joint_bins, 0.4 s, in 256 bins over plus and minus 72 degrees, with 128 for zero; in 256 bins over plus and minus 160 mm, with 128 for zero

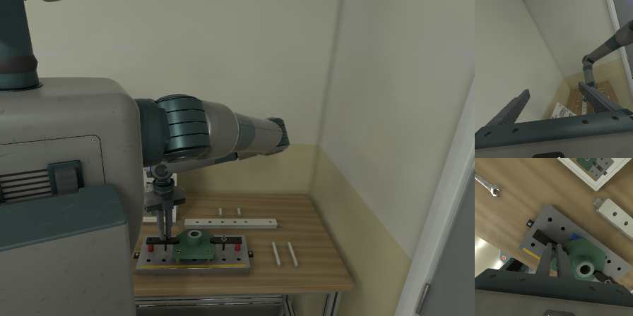R joints 59 59 -94 122 59 -73 -116, 433 -304 92, 0 1 -100, 7 -100 -1, 13. L joints 50 17 -6 106 101 -82 134, 597 50 616, 4 -100 -7, -94 -1 -35, 128. Torso joints 930. Base. Camera -497 -53 805, 80 -44 -41, -46 -89 6

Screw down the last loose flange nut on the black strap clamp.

119 128 140 128 127 123 214 19 128 128 128 128 128 128 128 255 128 128 128 128
